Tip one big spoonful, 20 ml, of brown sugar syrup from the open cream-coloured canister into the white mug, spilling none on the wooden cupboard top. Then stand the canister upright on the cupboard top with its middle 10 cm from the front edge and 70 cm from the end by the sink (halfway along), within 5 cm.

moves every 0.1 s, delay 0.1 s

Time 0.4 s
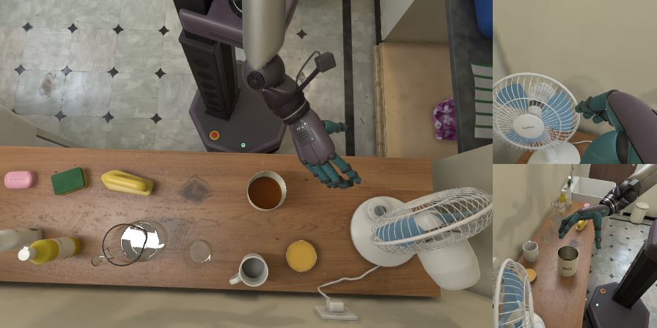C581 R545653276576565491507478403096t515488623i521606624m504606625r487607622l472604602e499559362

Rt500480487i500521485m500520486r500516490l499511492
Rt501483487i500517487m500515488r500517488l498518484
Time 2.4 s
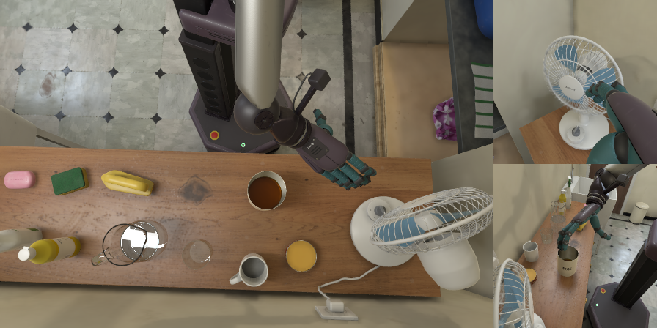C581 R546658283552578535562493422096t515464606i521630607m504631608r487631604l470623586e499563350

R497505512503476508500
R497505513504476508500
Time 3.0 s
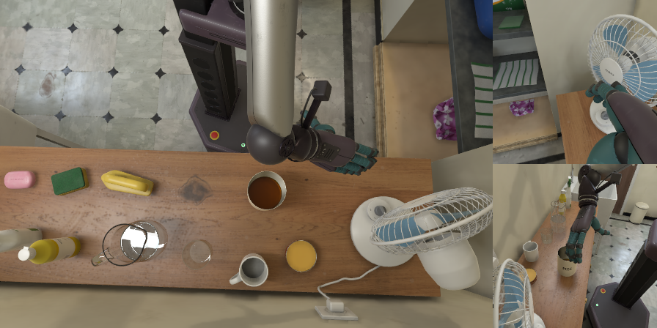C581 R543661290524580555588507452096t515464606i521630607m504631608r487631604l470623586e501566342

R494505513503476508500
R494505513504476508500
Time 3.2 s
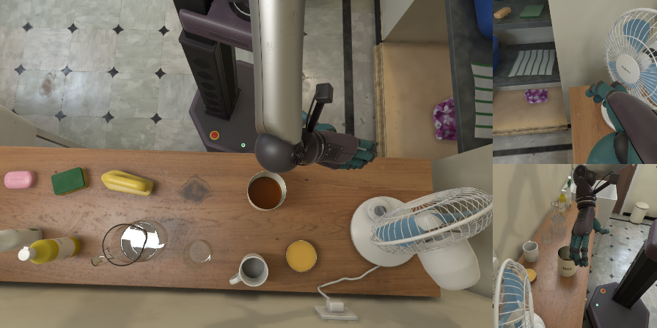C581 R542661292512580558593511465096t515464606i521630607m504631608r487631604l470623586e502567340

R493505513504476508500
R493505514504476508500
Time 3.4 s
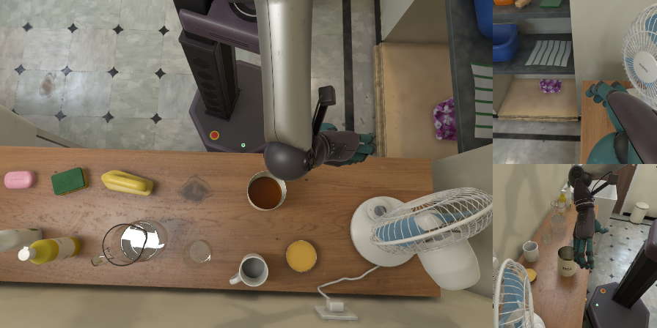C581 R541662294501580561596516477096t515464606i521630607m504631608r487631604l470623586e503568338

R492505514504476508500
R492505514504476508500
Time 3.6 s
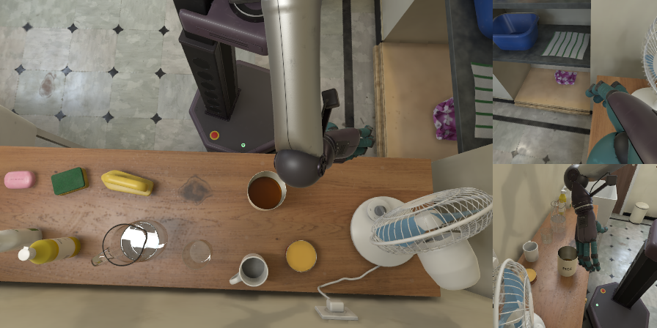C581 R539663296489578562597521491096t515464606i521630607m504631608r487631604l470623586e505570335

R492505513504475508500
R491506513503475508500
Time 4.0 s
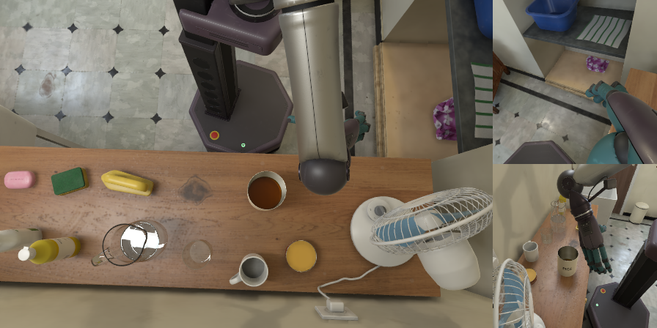C581 R536665300466573559594529518096t515464606i521630607m504631608r487631604l470623586e508572332

R490506512504476508500
R489507512504476508500
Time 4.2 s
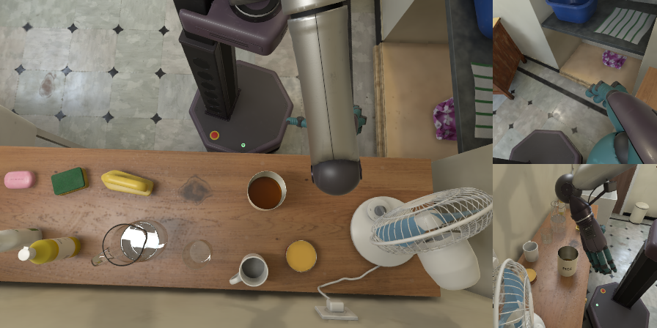C581 R534666302456571555590532530096t515464606i521630607m504631608r487631604l470623586e510573331

R489507511504476508500
R489507511504476508500
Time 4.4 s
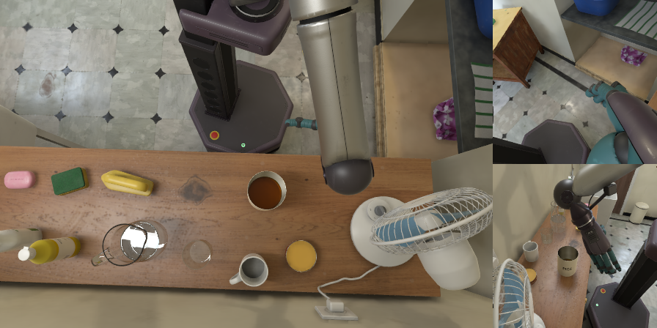C581 R532667303446568550583535543096t515464606i521630607m504631608r487631604l470623586e512574330

R489507510504475508500
R489508509504475508500
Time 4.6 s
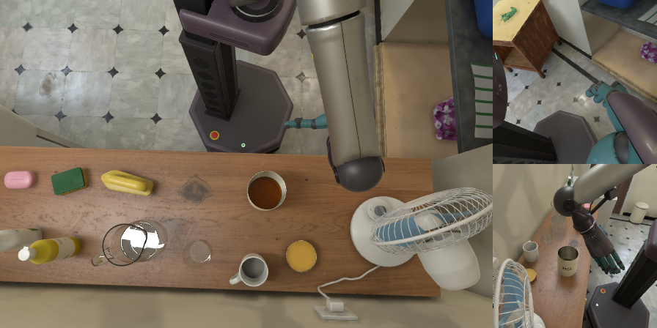C581 R530668305437564544575537554096t515464606i521630607m504631608r487631604l470623586e514575329

R489508508504476507500
R489509508504476507500
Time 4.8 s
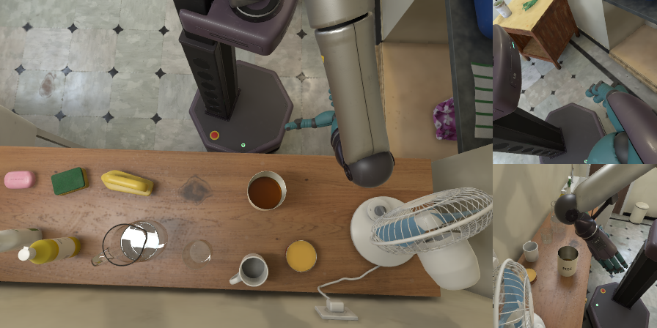C581 R528669306429560536566539565096t515464606i521630607m504631608r487631604l470623586e517576329

R489509507504476507500
R488509507504476508500
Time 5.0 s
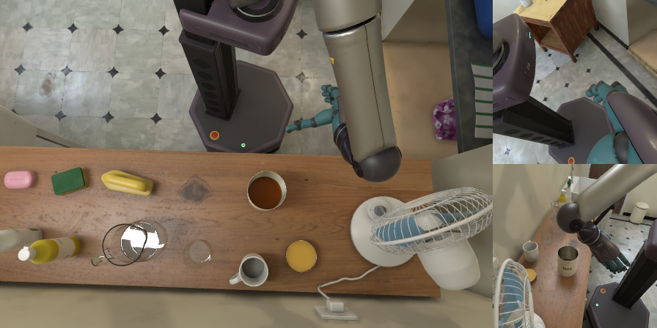C581 R526670306422556527555540573096t515464606i521630607m504631608r487631604l470623586e519577328

R488510506504476508500
R488510505503476508500
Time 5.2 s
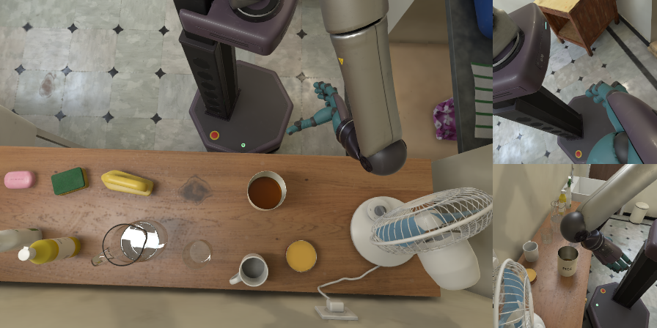C581 R524672307417553518543540581096t515464606i521630607m504631608r487631604l470623586e521577328

R489511504503475508500
R489511503503475507500
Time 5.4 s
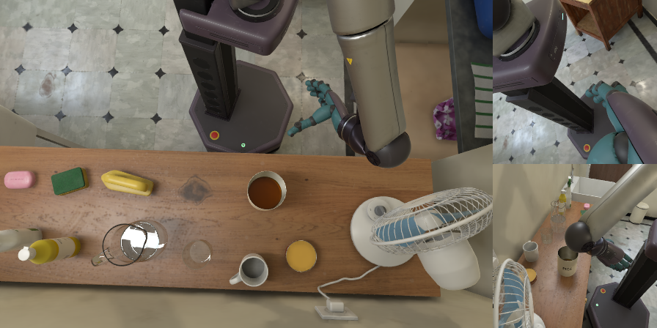C581 R522674307412547505527540588096t515464606i521630607m504631608r487631604l470623586e525579328

R490512503504475507500
R490512502504476507500
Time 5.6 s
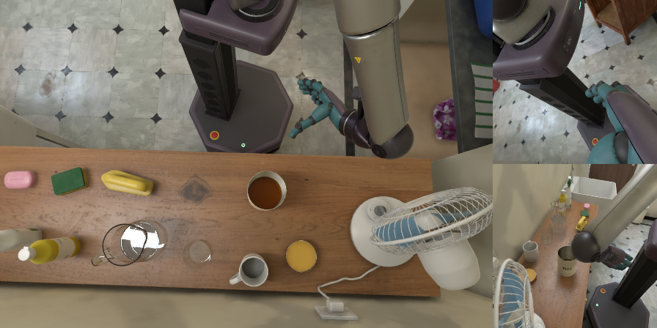C581 R520675307411544496516540590096t515464606i521630607m504631608r487631604l470623586e526579328

R490513502504476508500
R490513500504476508500
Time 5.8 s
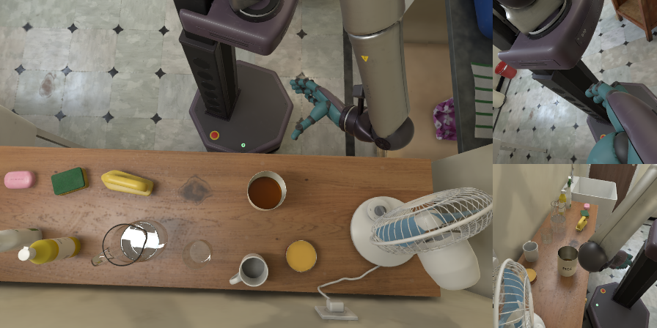C581 R519677307410541485502538592096t515464606i521630607m504631608r487631604l470623586e528580328

R490514499504476508500
R490514499504476508500
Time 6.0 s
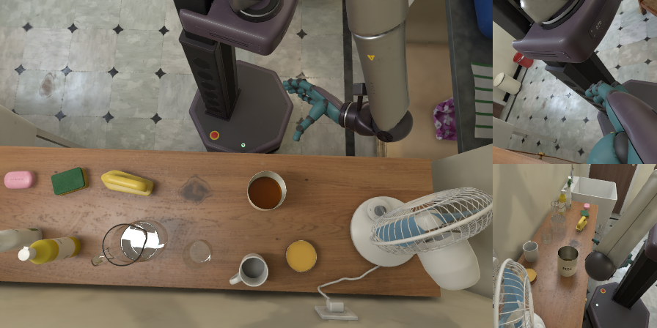C581 R517679307411537474488536593096t515464606i521630607m504631608r487631604l470623586e531581328

R491515498504476507500
R492516497504476507500
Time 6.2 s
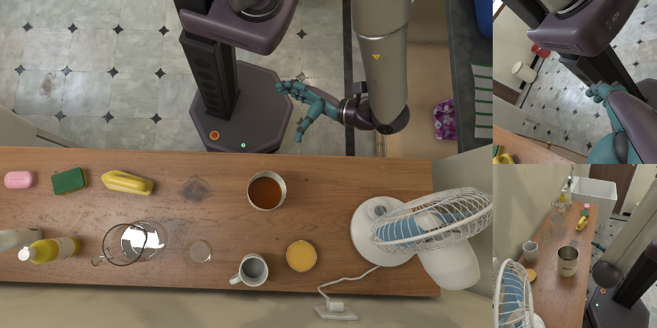C581 R516681306413534463475533591096t515464606i521630607m504631608r487631604l470623586e534583328

R493516496504475507500
R493517495504476508500
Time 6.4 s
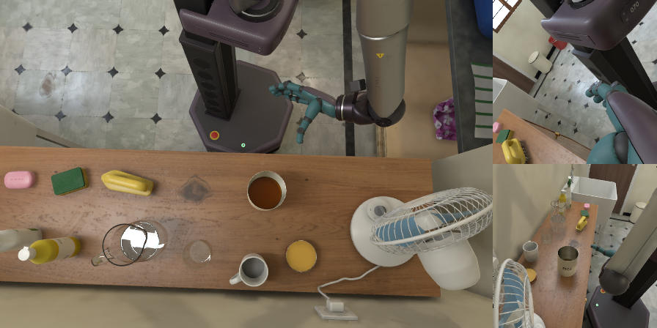C581 R515684305419531450458529586096t515464606i521630607m504631608r487631604l470623586e538585328

R493517494503476508500
R494518494503476507500
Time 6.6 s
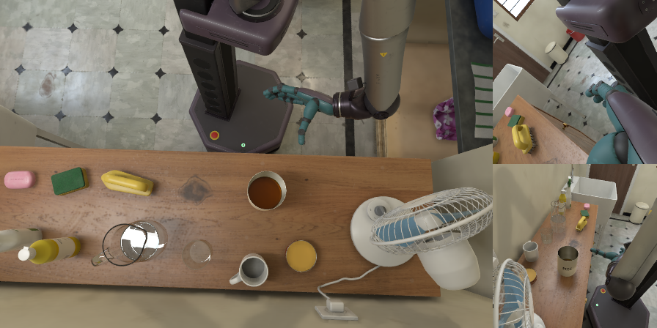C581 R514686304423529443449526582096t515464606i521630607m504631608r487631604l470623586e540587328

R495519493504475507500e519518497
R495520493504475507500
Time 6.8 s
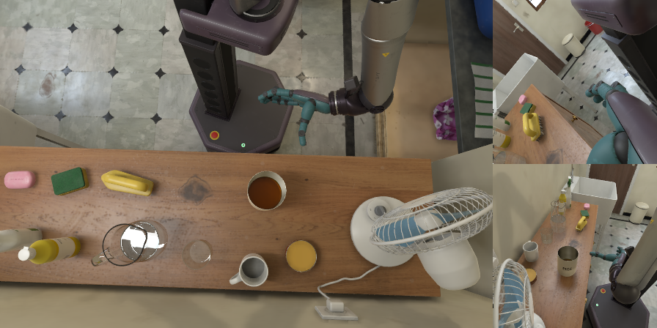C581 R513689302430527434438522575096t515464606i521630607m504631608r487631604l470623586e543589328

R496521492504476507500
R497521491504476507500
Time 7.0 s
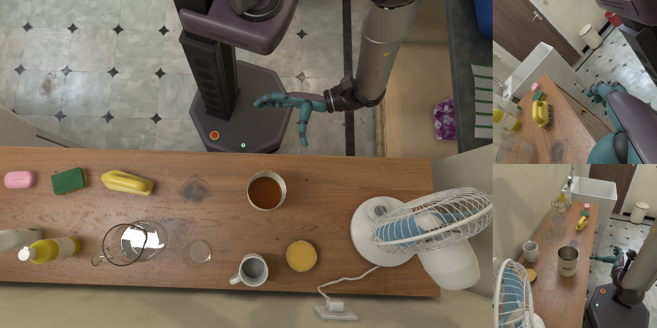C581 R513693300441526423425517563096t515464606i521630607m504631608r487631604l470623586e548594327

R498525489504476508500
R499529486504476508500
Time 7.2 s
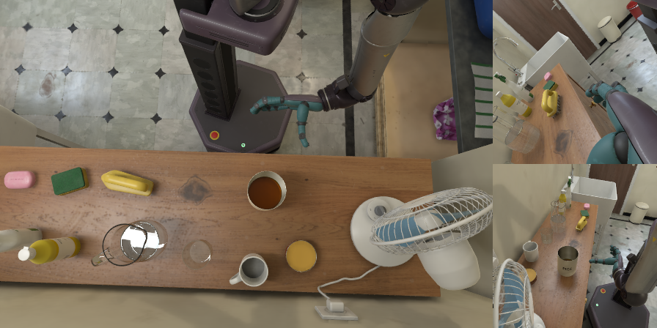C581 R513695299448525418418514556096t515464606i521630607m504631608r487631604l470623586e549596327

R500535483503477507500
R502539480503478506500e524546493
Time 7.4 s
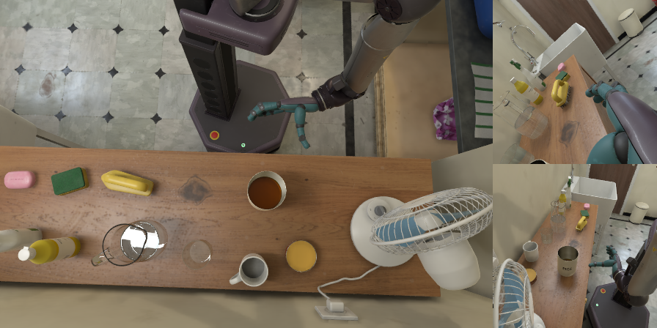C581 R513700296458525413411509545096t515464606i521630607m504631608r487631604l470623586e554601327

R504539480503481505500e520544493
R504534483503485504500e515539494
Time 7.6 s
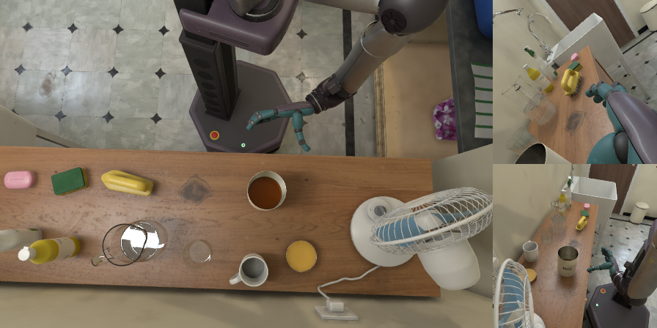C581 R514705293468524408406505534096t515464606i521630607m504631608r487631604l470623586e558608326

R503524488502490503500e510527496
hold
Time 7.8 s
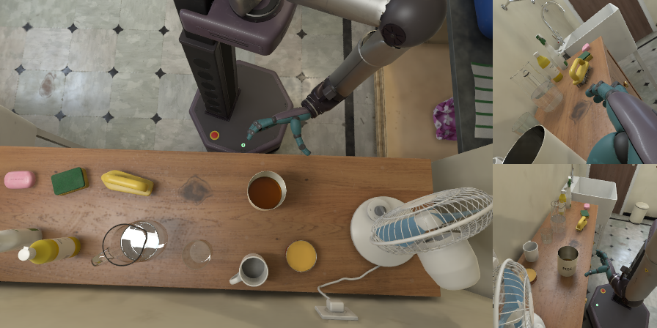C581 R515712290477525406403502525096t515464606i521630607m504631608r487631604l470623586e561615325

hold
hold
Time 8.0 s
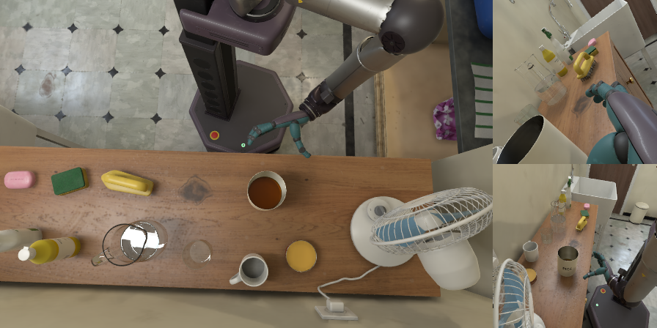C581 R516715288480526405402500521096t515464606i521630607m504631608r487631604l470623586e562618325

hold
hold
hold
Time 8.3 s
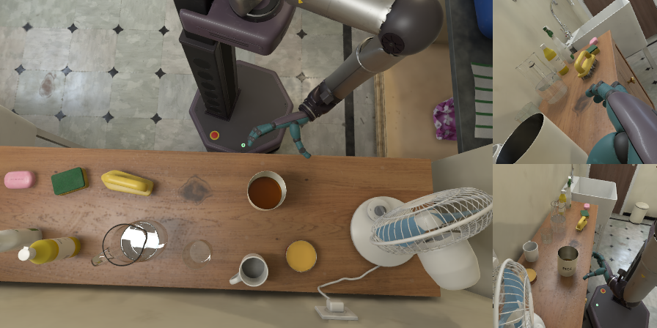C581 R516715288481526405402500520096t515464606i521630607m504631608r487631604l470623586e562618325

hold
R498499501
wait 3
R498503495t500505505i500492507m500493507r500493506l502495506
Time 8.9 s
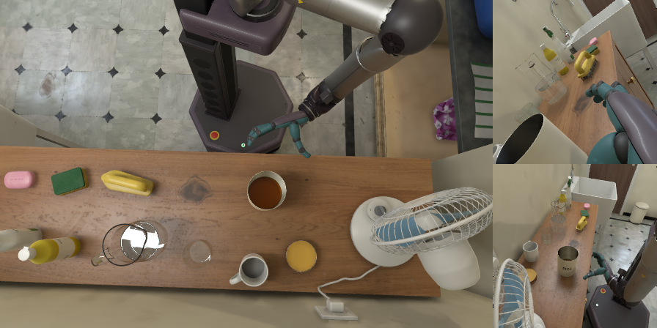C581 R516715288481526405402500520096t515464606i521630607m504631608r487631604l470623586e562618325

R496506490t500512509i500488509m500488510r500488510
R493511482t500509507i500496502m500498501r500494505l501497503
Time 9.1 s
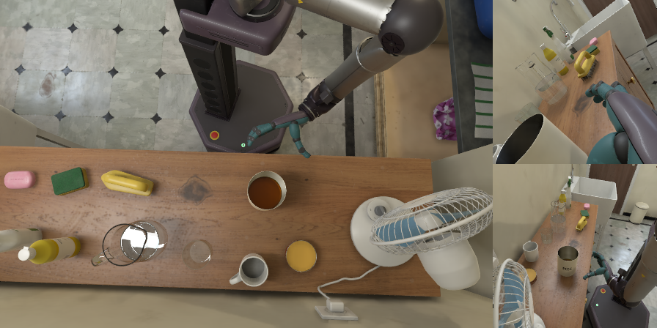C581 R516715288481526405402500520096t515466609i521626610m504628611r487628607l471621589e562619324

R491514476t501500500i500495503m500496503r500497503l501496503
R489518470t500499500i500497503m500496503r500497502l500498502
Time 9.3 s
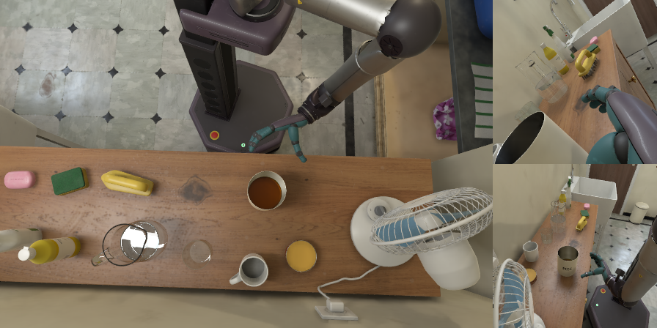C581 R515716286481526405402500520096t515472613i521621614m504622615r487622612l472618592e562620323

R488520467i500498503m500495504e490520483
R487521464t499503502i500497502m500496503
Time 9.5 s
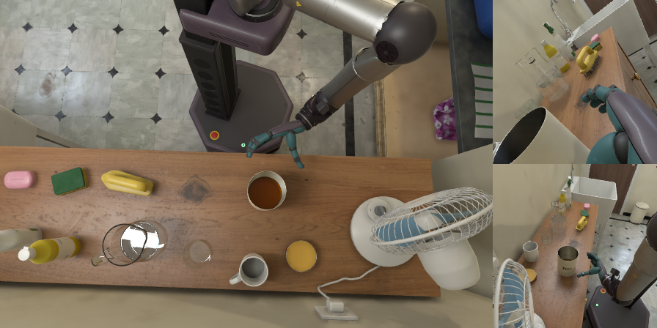C581 R514719281480526405402500520096t516470612i521620615m504622615r487622612l472614595e561622322

R487520464t500503502
R489516465t500504502i500497501m500499500
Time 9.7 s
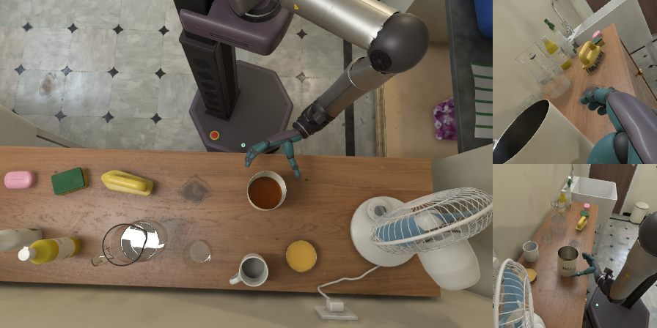C581 R512722276480526405402500520096t515472614i521619616m504619617r487619614l472615594e559626319

R491512470t500511505i500493503m500495501
R493508476t500502501i500501500m501500500
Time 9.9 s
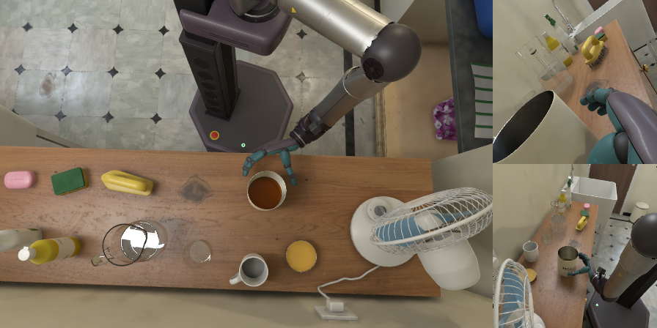C581 R510726268480526405402500520096t515475615i521617617m504618618r487619614l472616594e557630315

R494505482t500505503i500499501m500499501
Rt500496498i500504498m500502499
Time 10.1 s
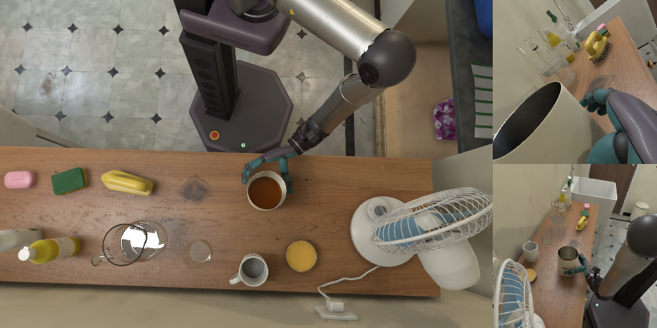C581 R509727265480526405402500520096t515480618i521614618m504616618r487619614l472616594e557631315

R498501495i500502499
Rm500501500
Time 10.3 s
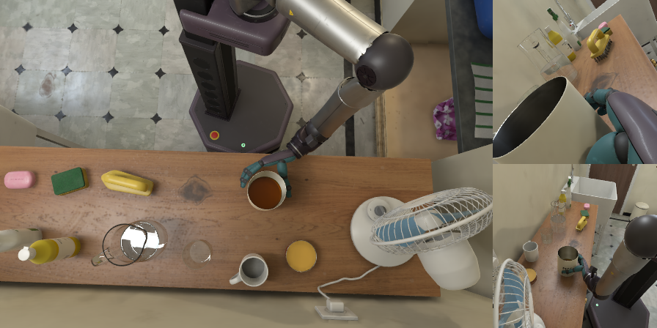C581 R508728263480526405402500520096t515479618i521616618m504617618r487619614l472616594e556631314

Rm500501500
hold
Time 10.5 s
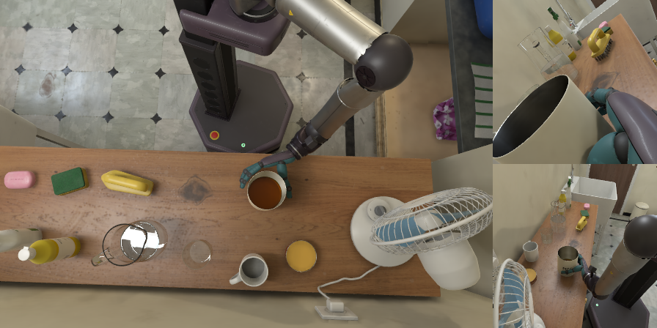C581 R508728262481526405402500520096t515476616i521618617m504618618r487619614l472616594e556632314

hold
Rt500504503i500495503m500495503r500495503l500495504
hold
Ri500495503m500495503r500496503l500495504
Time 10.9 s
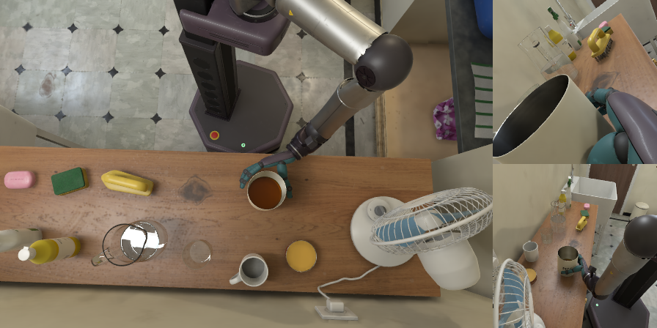C581 R508728262481526405402500520096t515477617i521616618m504616619r487617615l472613596e556632314

Rt500503501i500496503m500496503r500496503l500495503
Rt500502501i500496503m500496503r500496503l500495503
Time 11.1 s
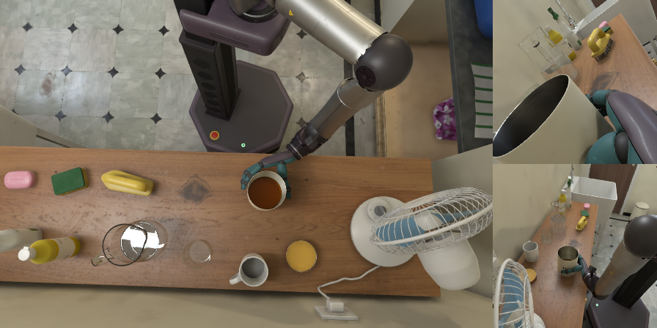C581 R508728262481526405402500520096t515479619i521613620m504614621r487615617l472611598e556632314

Ri500495503m500496503r500495503l500495503
Rt500502501i500494503m500495503r500495503l500496503
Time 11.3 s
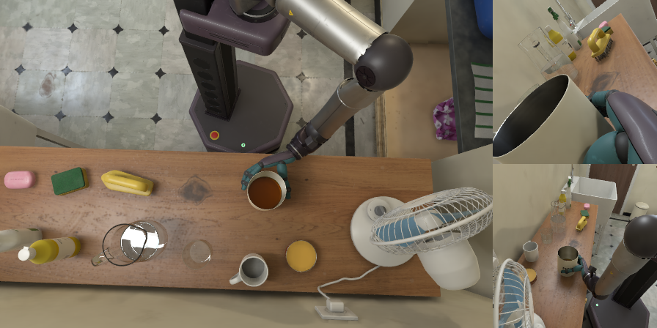C581 R508728262481526405402500520096t515481619i521612621m504612623r487612619l472607600e556632314

Rt500504503i500498501m500494502r500495502
Rt500505503m500494501r500494501
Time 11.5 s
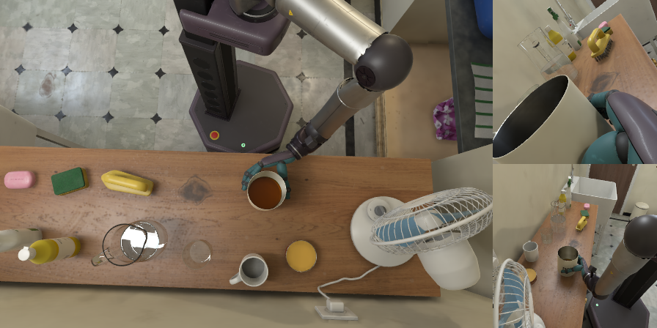C581 R508728263480526405402500520096t515482620i521610622m504608625r488609621l472605602e556632314

Rt500505503i500499500m500494500r500494500
Rt500502500m500495500r500495500l500499501
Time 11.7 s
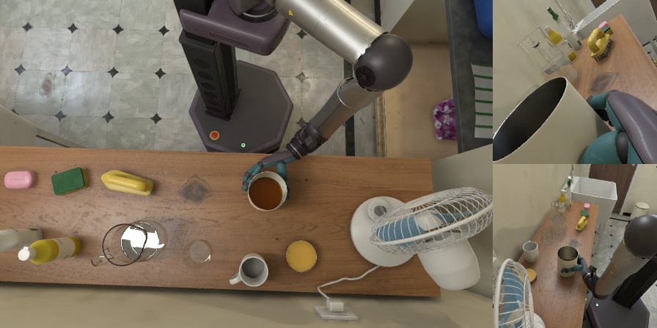C581 R508728263480526405402500520096t515482621i521611622m504604625r488605621l472603603e556632314

Rm500499500r500495500
Rt500518505i500488504m500497500r500497500l500496502
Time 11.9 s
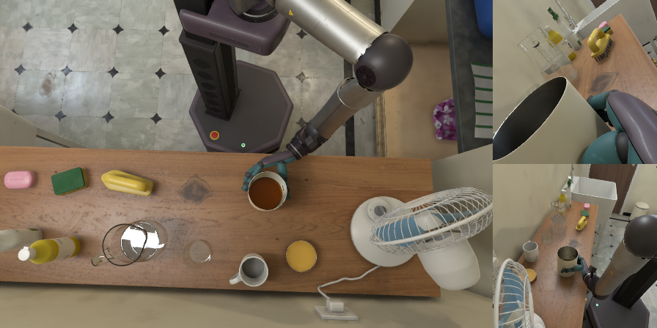C581 R508728263480526405402500520096t515482621i521611622m504603625r488602621l472603603e556632314

Rt501533507i500483505m500494501
Rt501546506i499477506m500490501r500494501
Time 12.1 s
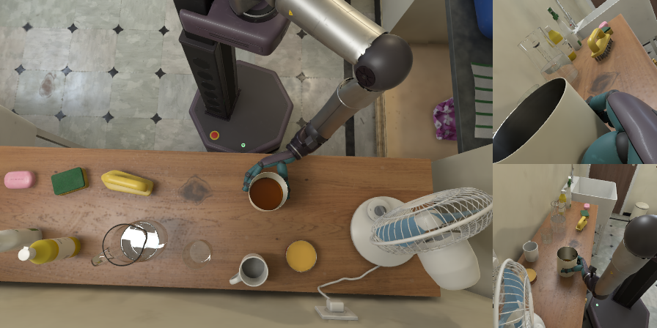C581 R508728262480526405402500520096t515483621i521608623m504602625r488600621l472602604e556632314

Rt501545505i499478505
hold
